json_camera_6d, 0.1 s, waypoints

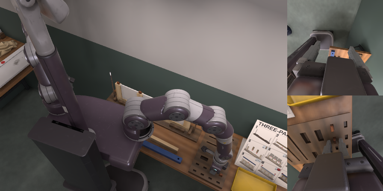R 374 396 1237, 1 62 78, -49 68 -54, 26. L -475 -22 1400, 2 63 78, 49 -68 54, 94. Base. Camera 1276, -2 -62 -78
{"right": {"position": [0.374, 0.396, 1.237], "rotation": [0.869, 0.380, -0.317, -0.495, 0.684, -0.536], "gripper": 0.026}, "left": {"position": [-0.475, -0.022, 1.400], "rotation": [-0.871, -0.370, 0.324, 0.491, -0.682, 0.542], "gripper": 0.094}, "base": [0.000, 0.000, 0.000]}

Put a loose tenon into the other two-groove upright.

{"right": {"position": [0.375, 0.404, 1.248], "rotation": [0.873, 0.369, -0.318, -0.487, 0.691, -0.535], "gripper": 0.026}, "left": {"position": [-0.475, -0.022, 1.400], "rotation": [-0.868, -0.372, 0.327, 0.495, -0.680, 0.541], "gripper": 0.094}, "base": [0.000, 0.001, 0.000]}
